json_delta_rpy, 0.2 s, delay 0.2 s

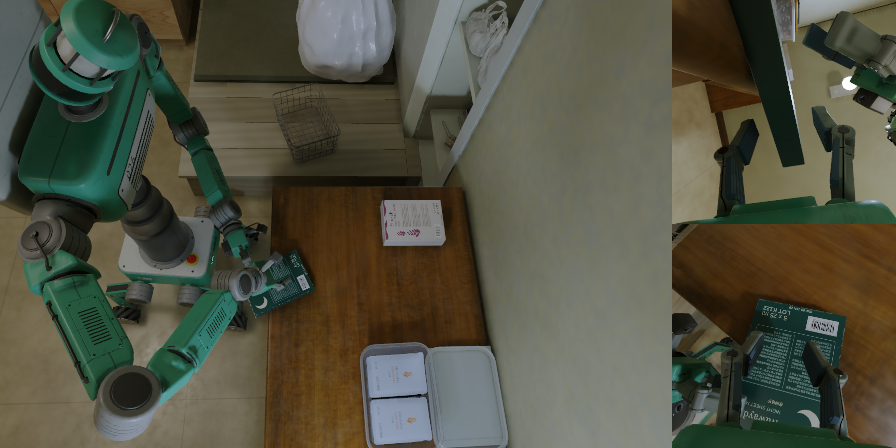R 457 -208 563, 42 45 -79, 53 -82 -19, 44. L 375 -206 504, 49 -87 0, 0 0 100, 60. Base. Camera 567 -620 1787, 2 42 -91, 100 6 5

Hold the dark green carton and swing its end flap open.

{"right": {"position": {"x": -35.7, "y": -21.8, "z": -0.8}, "rotation": {"roll": 4.6, "pitch": -1.3, "yaw": 0.7}, "grip": 0.01}, "left": {"position": {"x": 0.2, "y": -0.4, "z": 0.2}, "grip": 0.16}}
